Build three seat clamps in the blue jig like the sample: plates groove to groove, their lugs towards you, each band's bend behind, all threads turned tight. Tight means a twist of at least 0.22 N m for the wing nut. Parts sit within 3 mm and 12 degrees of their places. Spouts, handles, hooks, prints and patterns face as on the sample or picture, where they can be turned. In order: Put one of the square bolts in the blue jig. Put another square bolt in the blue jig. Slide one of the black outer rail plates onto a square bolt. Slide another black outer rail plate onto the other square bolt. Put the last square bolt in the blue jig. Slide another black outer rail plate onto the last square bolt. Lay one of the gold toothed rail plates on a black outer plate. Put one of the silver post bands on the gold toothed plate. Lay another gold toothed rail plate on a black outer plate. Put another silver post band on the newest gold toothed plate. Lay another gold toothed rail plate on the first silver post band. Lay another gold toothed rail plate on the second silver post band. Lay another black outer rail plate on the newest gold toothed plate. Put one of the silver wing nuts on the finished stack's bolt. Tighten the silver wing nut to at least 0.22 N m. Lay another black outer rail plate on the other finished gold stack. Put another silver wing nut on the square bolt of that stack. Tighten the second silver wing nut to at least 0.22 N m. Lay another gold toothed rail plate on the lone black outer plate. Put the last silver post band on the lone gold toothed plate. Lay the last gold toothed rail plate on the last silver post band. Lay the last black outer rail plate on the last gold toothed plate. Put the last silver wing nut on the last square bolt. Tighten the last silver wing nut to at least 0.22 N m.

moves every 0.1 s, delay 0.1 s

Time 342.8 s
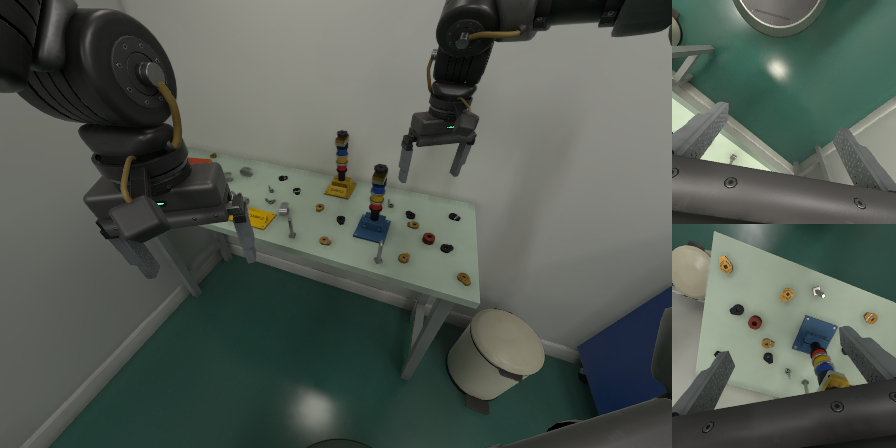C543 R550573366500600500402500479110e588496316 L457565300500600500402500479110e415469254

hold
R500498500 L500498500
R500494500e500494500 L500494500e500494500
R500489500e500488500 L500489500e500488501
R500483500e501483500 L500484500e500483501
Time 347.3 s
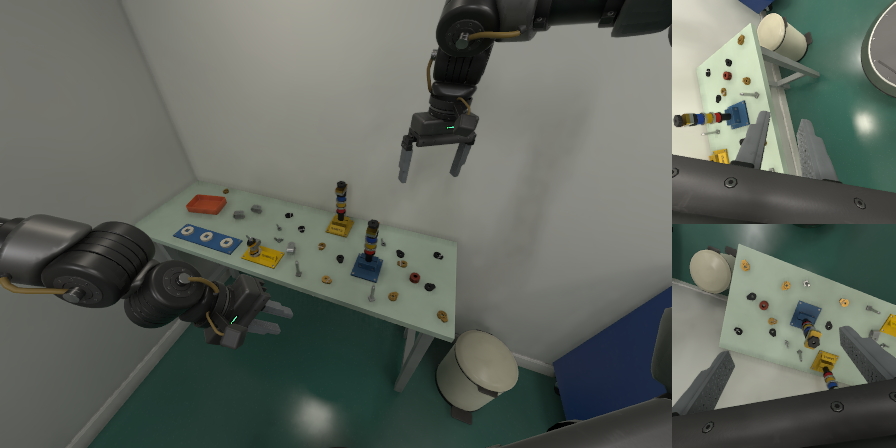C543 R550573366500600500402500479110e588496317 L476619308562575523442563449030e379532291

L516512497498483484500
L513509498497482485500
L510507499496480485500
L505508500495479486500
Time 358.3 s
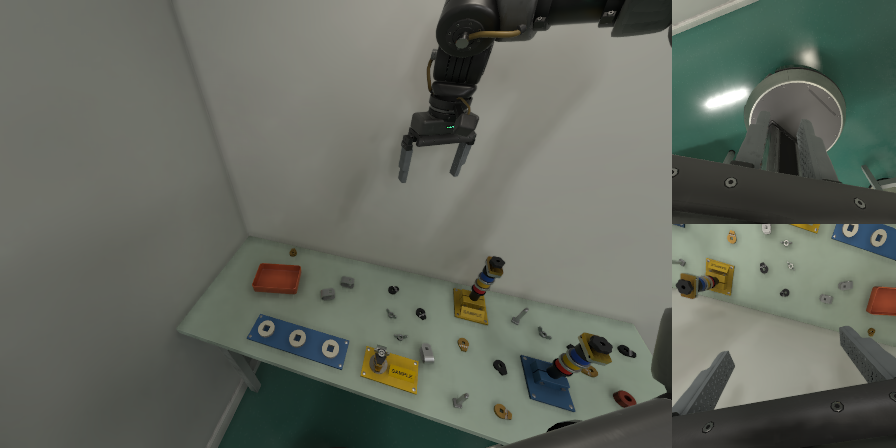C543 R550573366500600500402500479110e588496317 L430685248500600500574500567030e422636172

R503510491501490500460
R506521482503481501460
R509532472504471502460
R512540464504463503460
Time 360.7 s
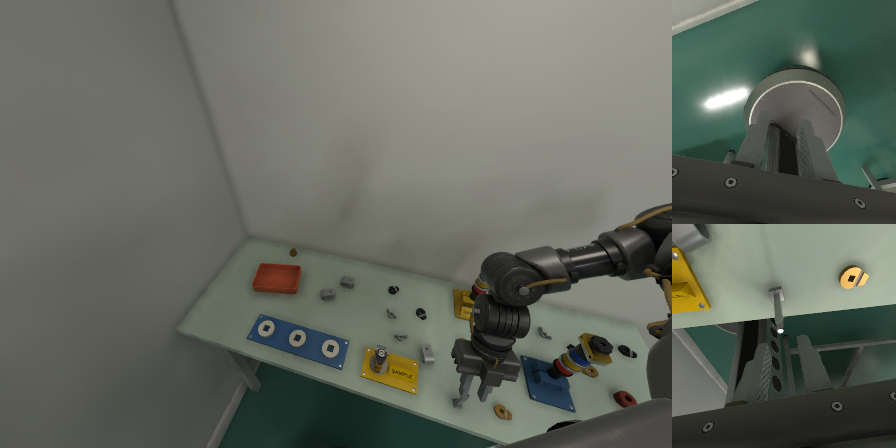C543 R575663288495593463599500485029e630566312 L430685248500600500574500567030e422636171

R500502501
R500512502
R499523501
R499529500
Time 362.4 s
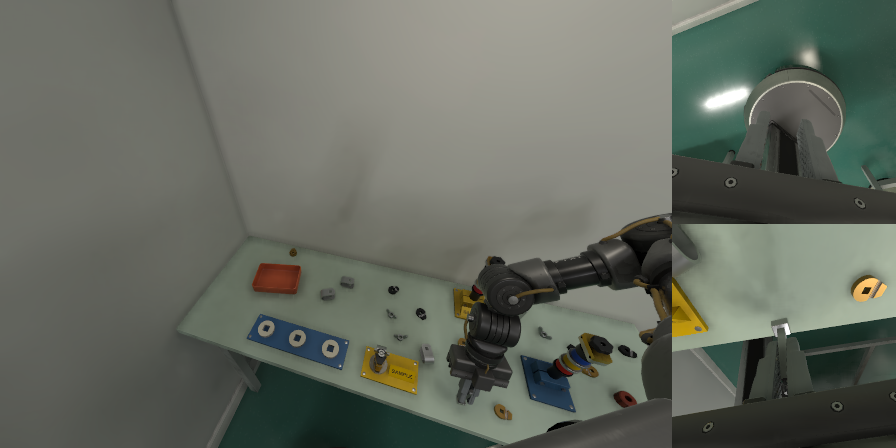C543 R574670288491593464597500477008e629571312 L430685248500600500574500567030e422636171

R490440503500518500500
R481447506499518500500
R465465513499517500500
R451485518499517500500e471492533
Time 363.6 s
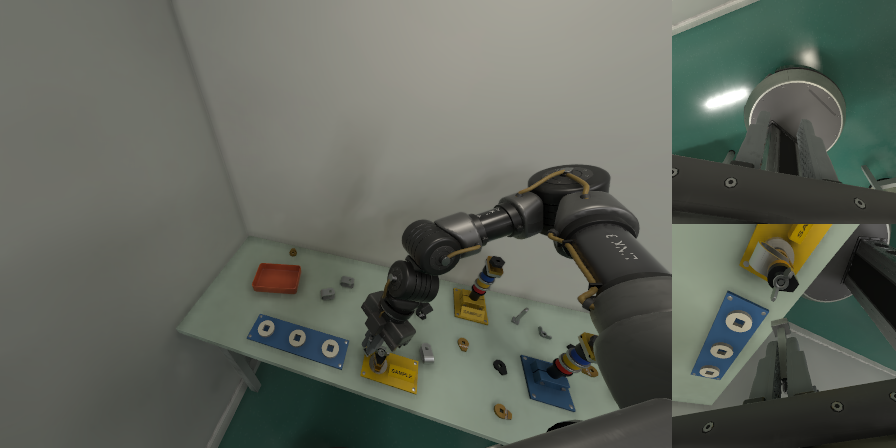C543 R515652310467593482547499411008e597564334 L430685248500600500574500567030e422636172

R438513523500520501500
R438514524501520501500e444513507
R439513524501520500500
R438514524501520500500
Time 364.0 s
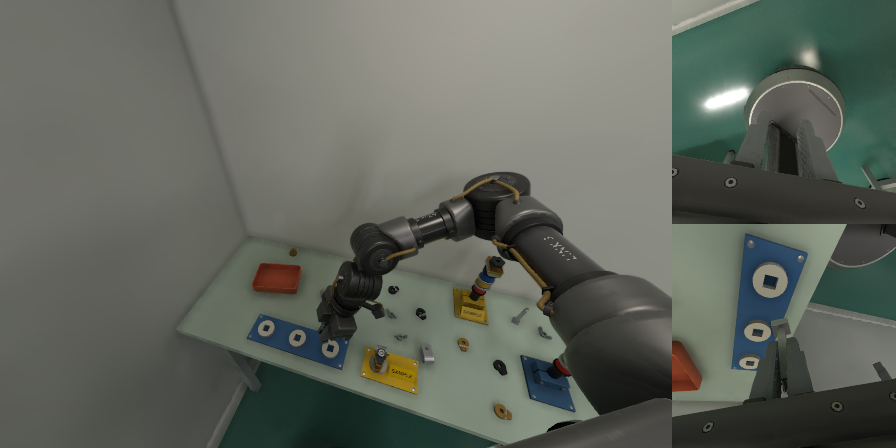C543 R488658320463593493518499402008e573571339 L430685248500600500574500567030e422636172

R439514524501519500500
R439514524501520500500
R441516523501520500500e442514486
R448518520501518501500e448514483
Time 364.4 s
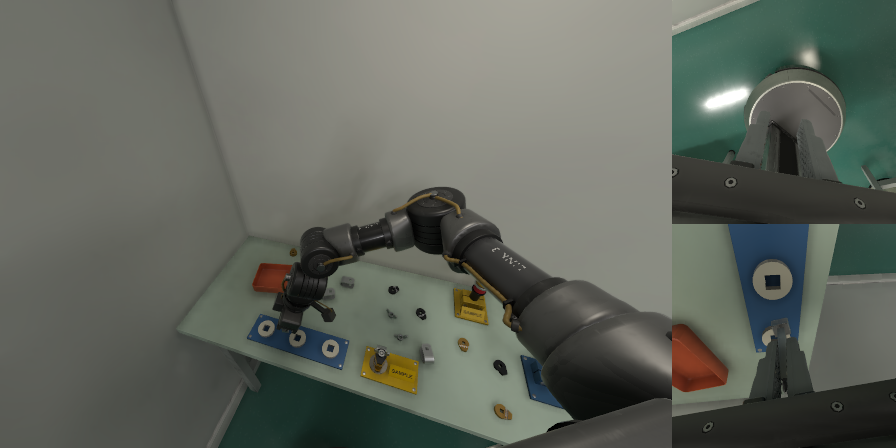C543 R461664330463593504488499401008e547577337 L430685248500600500574500567030e422636172

R464520514501513501500
R481521508501508500500
R495513505501504500500
R500505502
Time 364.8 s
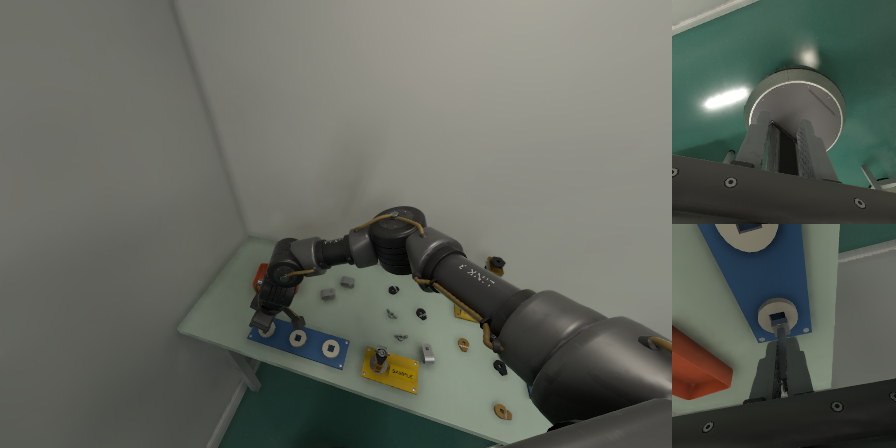C543 R448673335464593510472500404008e530584330 L430686248500600500574500567030e422636172

hold
hold
R500503501
R500507501
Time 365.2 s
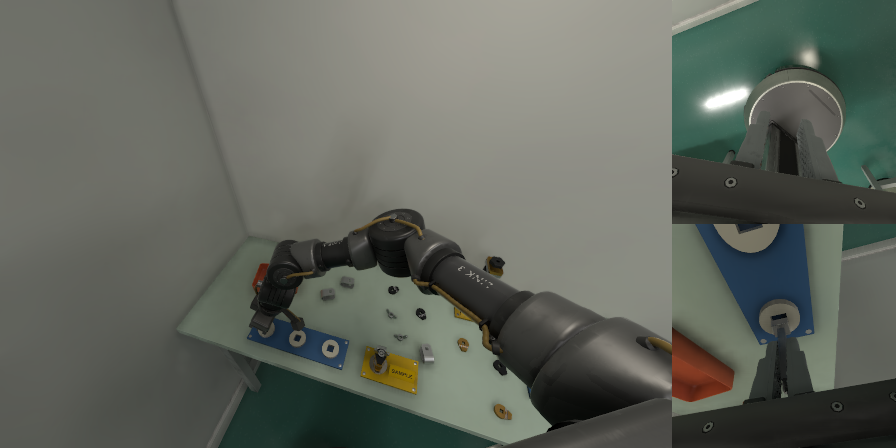C543 R448674335464593511471500404008e530585330 L430686248500600500574500567030e422636172

R500507500
R500505500
R500503501
R500503500
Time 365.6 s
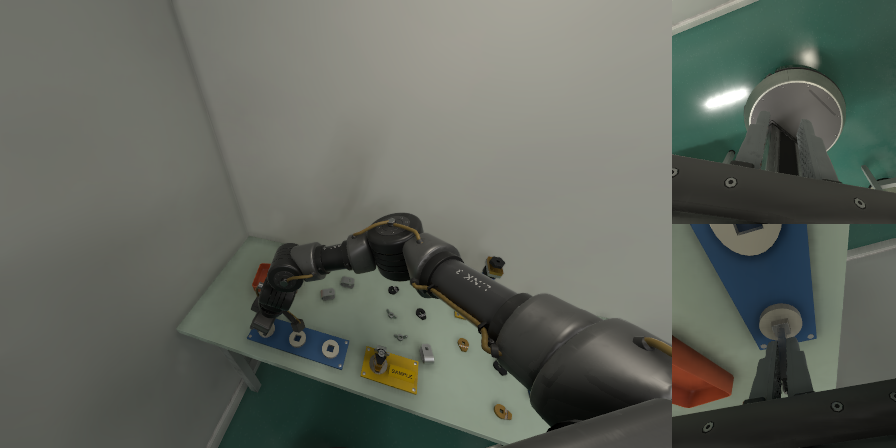C543 R447676335464593511471500404008e529587329 L430686248500600500574500567030e422636172

hold
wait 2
R500501500
R500503500
hold
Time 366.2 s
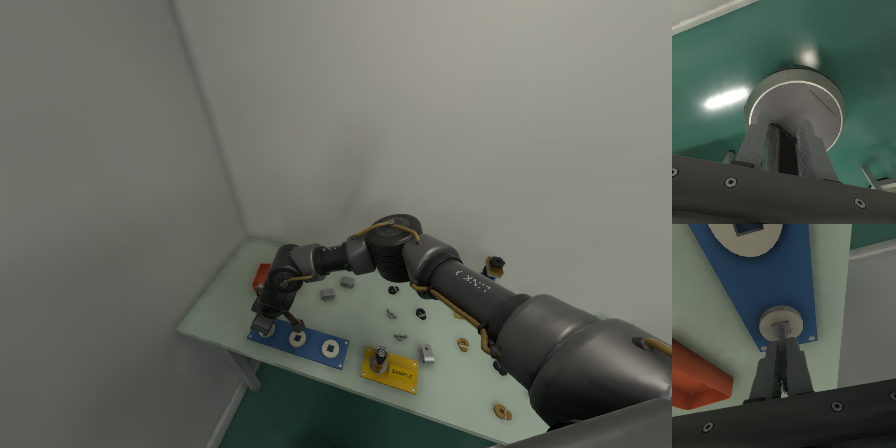C543 R447677335464593511471500404008e529587328 L430686248500600500574500567030e422636172

hold
hold
R500500500500500501519
hold
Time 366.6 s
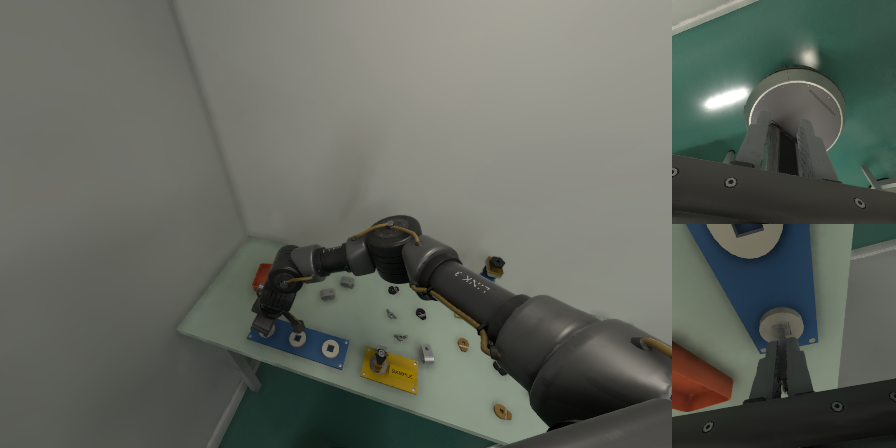C543 R447678335464592511471500404008e529588328 L430686248500600500574500567030e422636172

hold
hold
hold
hold
hold
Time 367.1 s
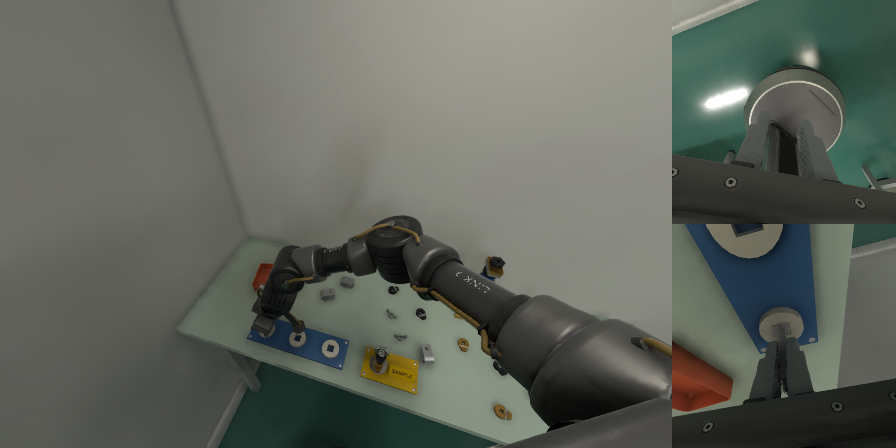C543 R447678335463592511471500404010e529588328 L430686248500600500574500567030e422636172

hold
hold
hold
R501491500
R501476500
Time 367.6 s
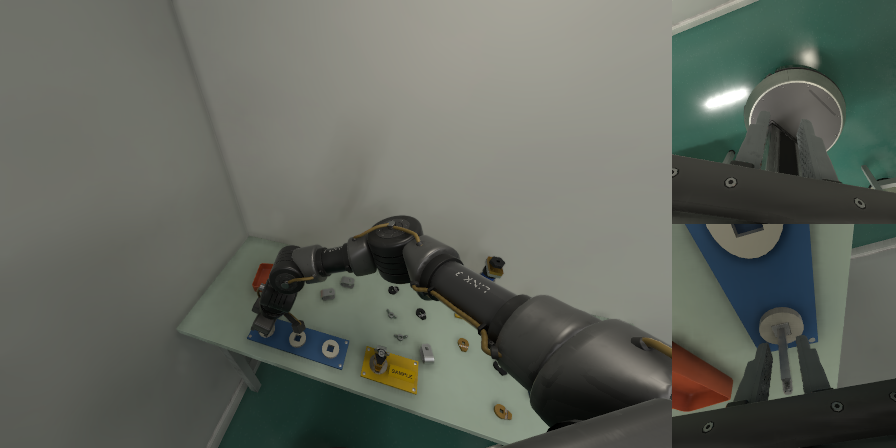C543 R447678335463592511471500404027e530588328 L430686248500600500574500567030e422636172

R504465500
R510464499499501499500e509474512
R525471498499502498500
R546482498499502497500
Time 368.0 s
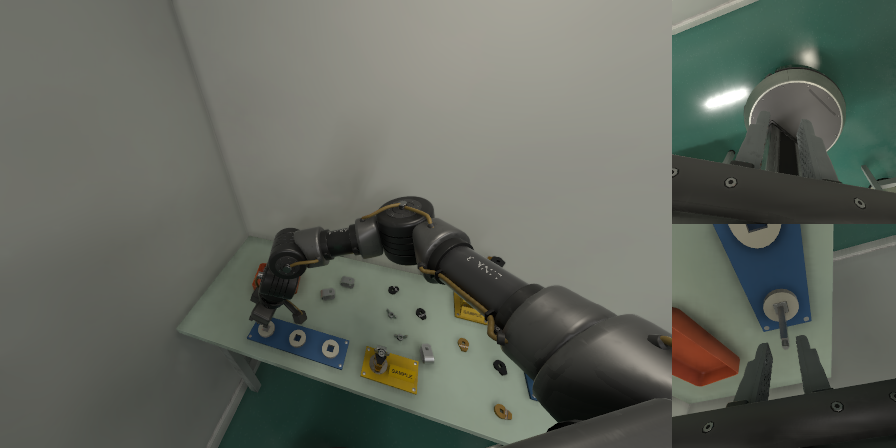C543 R451663335464593511470500405027e533580332 L430685248500600500574500567030e422636172

R560492497499502496500
R567496496498503496500e554492511
R567498496498503497500e555493507
R568499495498503496500e556495503
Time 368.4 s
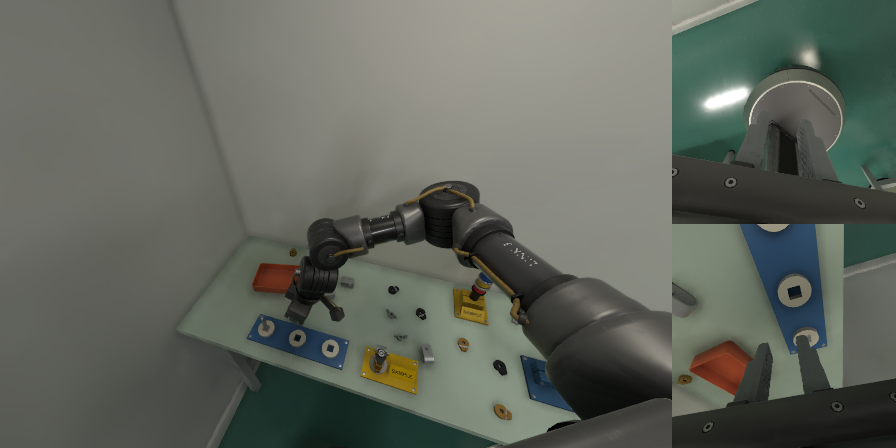C543 R476659334469594511466500406027e552575338 L430685248500600500574500567030e422636171

R569499495498503496500e558492500
R567499496499502496500
R569499496498502496500
R569499495498503496500
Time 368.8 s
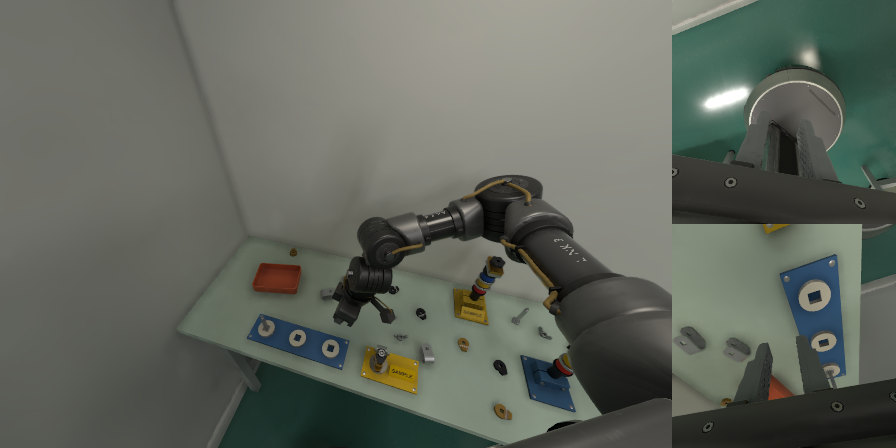C543 R506658332474596510463500407027e577572338 L430685248500600500574500567030e422636172

R567498495498503496500
R567498496498503496500e557490478
R567498496498503496500e556487474
R567499495498503496500
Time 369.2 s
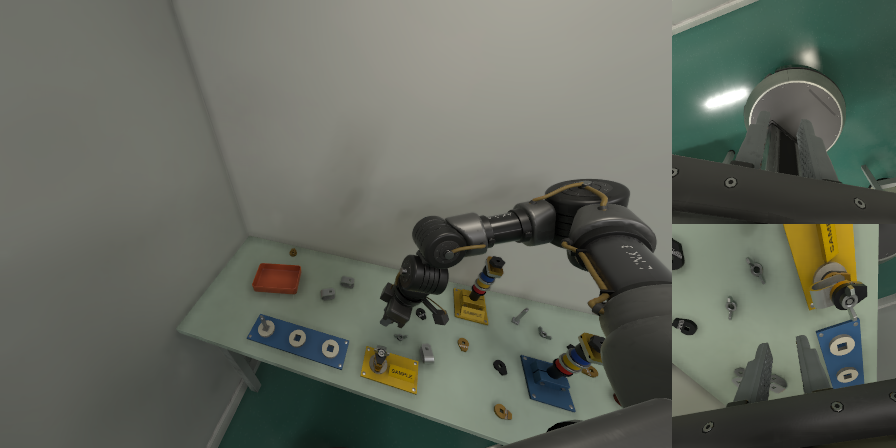C543 R536657330480598509458500409027e604569330 L430685248500600500574500567030e422636172

R566498495498503496500
R566498495498503496500
R567498496499503497500
R567498496498502497500
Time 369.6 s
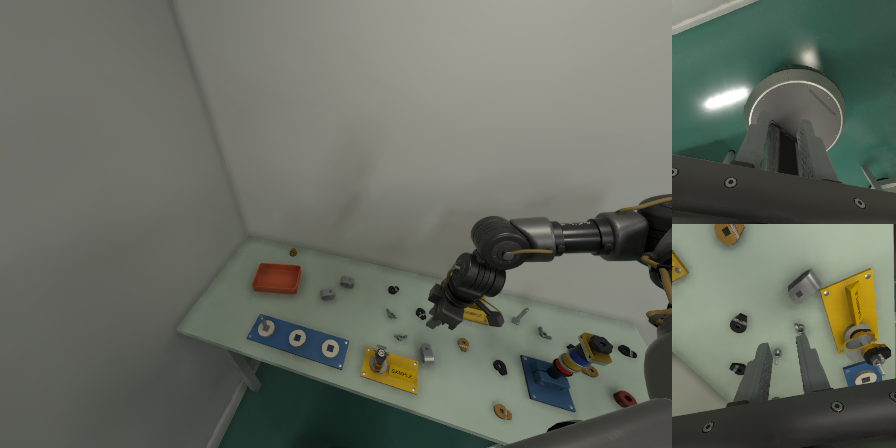C543 R566657328486599507454500411027e628564315 L430685248500600500574500567030e422636172

R567498496498502496500e536488455
R567498496498503496500
R566498500498503496500
R567498506498503496500
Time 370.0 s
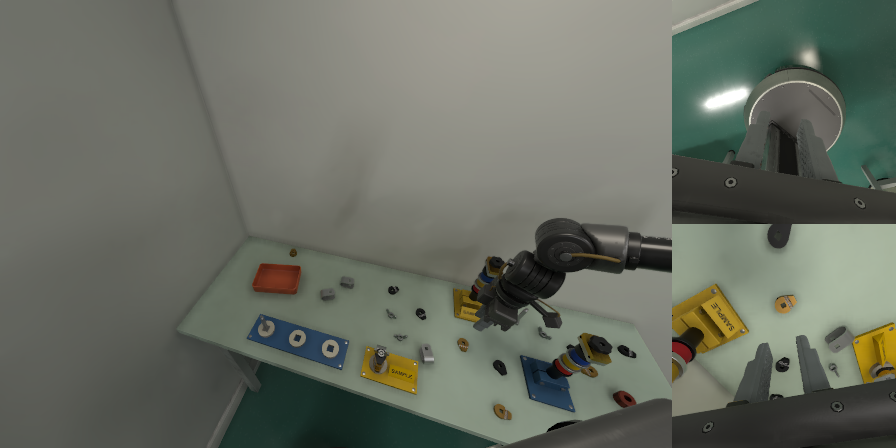C543 R599656327491600504451499413027e647560290 L430686248500600500574500567030e422636172

R564498514498503496500
R561498522498503496500
R557502528498503496500
R553509530499503496500
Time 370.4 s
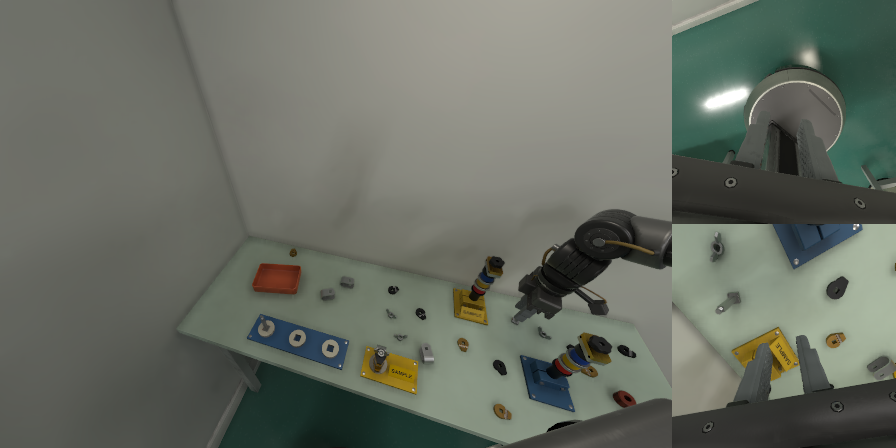C543 R624655334496600502447499415027e650559284 L430686248500600500574500567030e422636172

R540517525499502497500
R523525515499502497500e489505522
R509522507e492505516
R502510503
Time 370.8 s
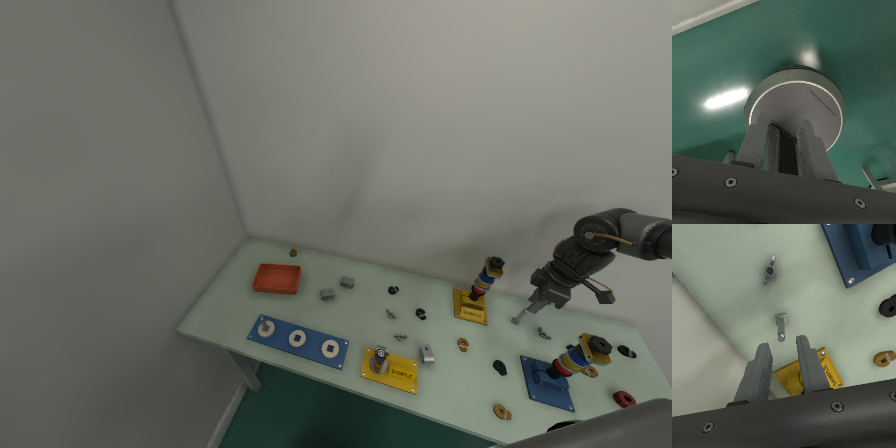C543 R638664342499600500444499417027e646561291 L430686248500600500574500567030e422636171

hold
hold
hold
R499512502500505500500
